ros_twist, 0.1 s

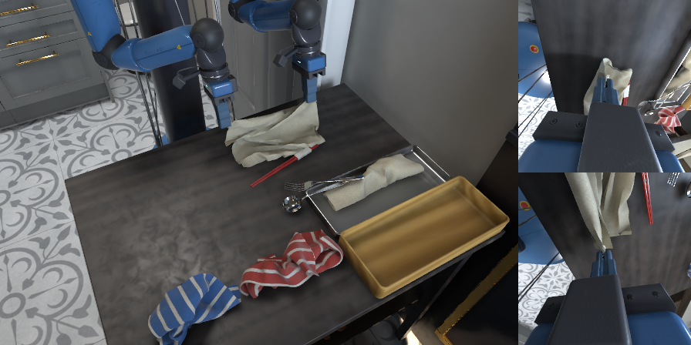R 378 -15 95, 25 0 -97, 97 -7 25, 1. L 396 234 95, 24 1 -97, 97 -6 24, 3. Base. Camera 1106 -290 790, -58 30 -76, 46 89 -1

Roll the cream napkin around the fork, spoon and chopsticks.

right_twist: {linear: {x: -0.074, y: 0.000, z: -0.102}, angular: {x: 0.00, y: 0.40, z: 0.03}}
right_gripper: {position: 0.003}
left_twist: {linear: {x: -0.076, y: 0.003, z: -0.095}, angular: {x: -0.09, y: 0.31, z: -0.04}}
left_gripper: {position: 0.005}
cmd_vel: {linear: {x: 0.000, y: 0.000}, angular: {z: 0.00}}
